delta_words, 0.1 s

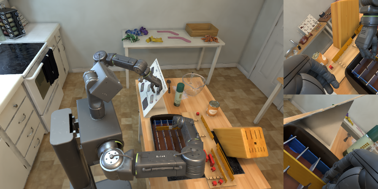R 240 894 752, -1 99 13, -7 -13 99, 0, tips 13 36 104, 20 45 105, 6 45 105, -9 36 47, -18 35 43. L 113 721 891, 6 100 -1, -99 6 10, 9, tips 13 -29 104, 20 -50 106, 5 -50 105, -8 -33 55, -18 -33 50. Base. Camera 1894, 2 64 77, 100 -3 0

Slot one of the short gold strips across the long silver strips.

R left 1 down 2 tipaway 0t507538473i495479488m498481488r500500500l500500500 L right 0 open 1t500501500m500500500r500500500l500500499 B500500500
